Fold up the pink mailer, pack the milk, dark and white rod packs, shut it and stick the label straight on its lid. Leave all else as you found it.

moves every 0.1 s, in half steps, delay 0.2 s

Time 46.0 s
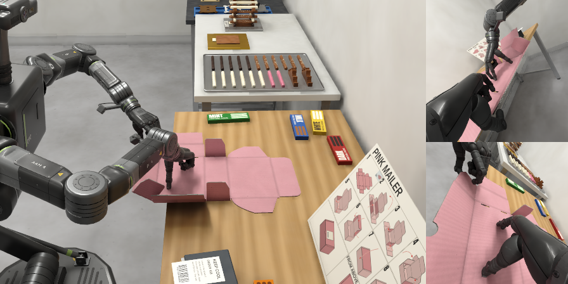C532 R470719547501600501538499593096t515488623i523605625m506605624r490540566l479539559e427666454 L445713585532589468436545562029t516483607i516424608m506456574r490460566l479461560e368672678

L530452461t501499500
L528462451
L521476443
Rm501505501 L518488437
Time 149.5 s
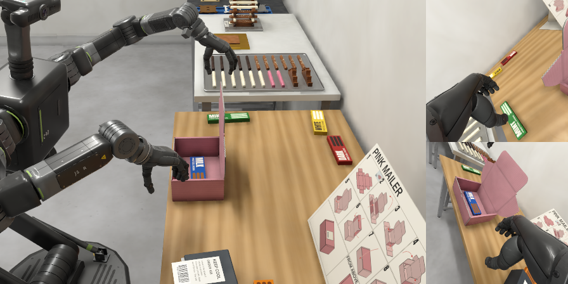C532 R467680484507600504577492563066t515506624i521588625m504587625r487588621l472590609e382646422 L512662619508600499402508518059t515491624i521416625m504416625r487416621l473413609e433643672

B538529421
B538528422
B535526427
B533525433
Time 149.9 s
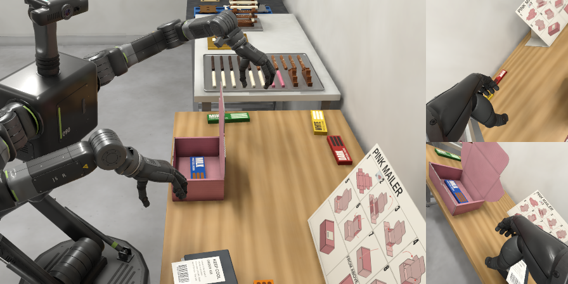C532 R467680468508600503590492544066t515506624i521588625m504587625r487588621l472590609e369646428 L541662590508600497409508540059t515491624i521416625m504416625r487416621l473413609e475642659

B528522442
B523518452
B517513463
B511509475
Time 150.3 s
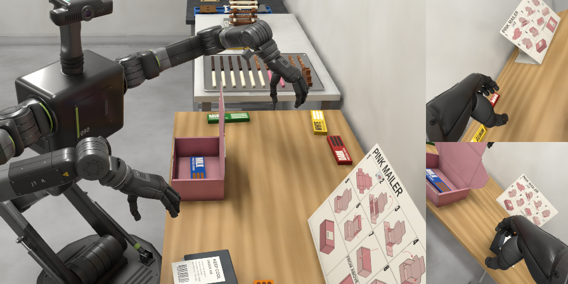C532 R463680456508600501596492526066t515506624i521588625m504587625r487588621l472590609e360646434 L559662561507600496418508557059t515491624i521416625m504416625r487416621l473413609e505642643

B505505488
hold
hold
hold
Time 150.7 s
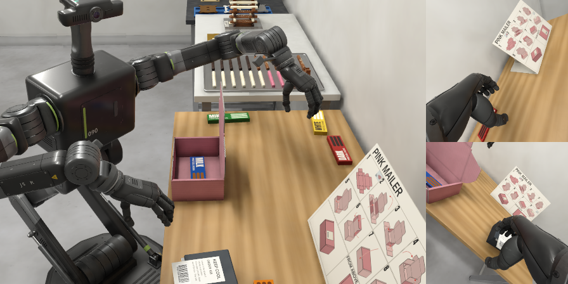C532 R461680452508600501598492520066t515506624i521588625m504587625r487588621l472590609e357646436 L563662551507600495422508562059t515491624i521416625m504416625r487416621l473413609e512642638

hold
hold
hold
hold
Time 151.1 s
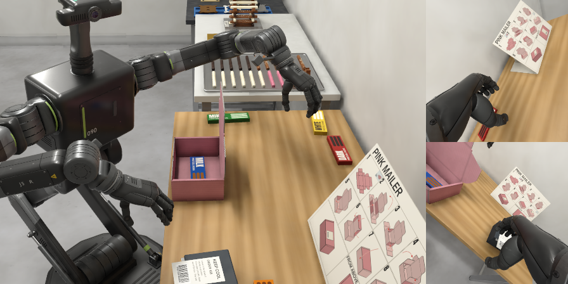C532 R461680452508600501598492520066t515506624i521588625m504587625r487588621l472590609e358646436 L563662551507600495421508561059t515491624i521416625m504416625r487416621l473413609e512642638

hold
hold
hold
L530522525499486502500t500504500i500495500m500495500r500495500l500496500
L560548550501474503500t500506500i500494500m500493500r500494500l500494499
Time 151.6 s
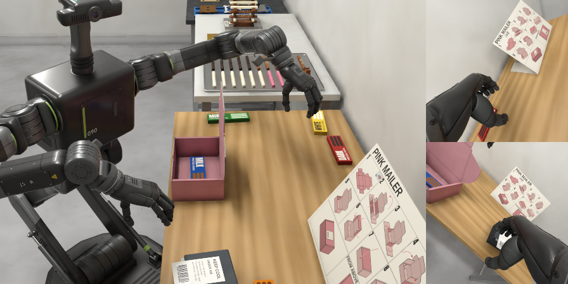C532 R461680452508600501598492520066t515506624i521588625m504587625r487588621l472590609e358646436 L563662552507600495421508561060t515491624i521416625m504416625r487415621l473413609e512642638

L580566567502464505500
L580564567501466503500
L578564566501464503500i500499500
L578564566501464503500
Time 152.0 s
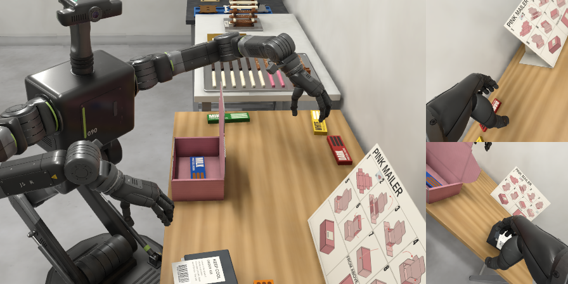C532 R461680452508600501598492520066t515506624i521588625m504587625r487588621l472590609e358646436 L578675564505600497410506542071t515496624i521410625m504410625r487410621l473410609e512646640

L578564566503464504500e504510493
L578562566503466504500e508508484
L580562567501466503500e512510477
L581564565501464503500e515514467
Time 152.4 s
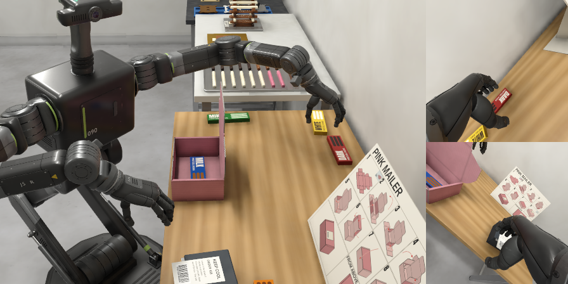C532 R461680452508600501598492520066t515506624i521588625m504587625r487588621l472590609e358646436 L591686575502600499403503523072t515497624i521410625m504409625r487410621l474410609e513649639

L578564566502464501500
L574560562502466501500
L548538541502478501500
hold
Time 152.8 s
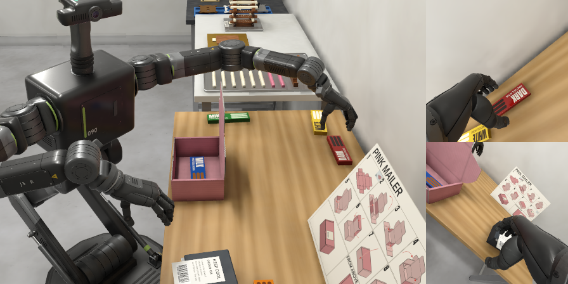C532 R461680452508600501598492520066t515506624i521588625m504587625r487588621l472590609e358646436 L606699588500600500400500499072t515497624i521410625m504409625r487410621l474410609e516652632

hold
hold
hold
L498498499
